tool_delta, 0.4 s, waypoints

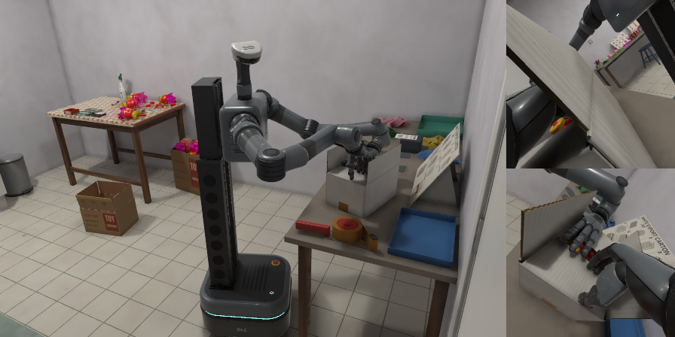R 384 650 1379, 0 100 0, 71 0 71, 51, tips 17 13 123, 27 81 125, 6 80 124, -16 81 121. L 415 715 1517, -36 86 -36, 62 51 60, 51, tips 26 -81 98, 33 -144 96, 6 -153 101, -22 -144 97. Base. Camera 820, -2 40 91, 100 5 0

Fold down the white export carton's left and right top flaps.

R477515418500499500499t501500500i500499500m500500500r500500500 L502503516508500500505t502503502i500497496m500500501r500500500 B500500501
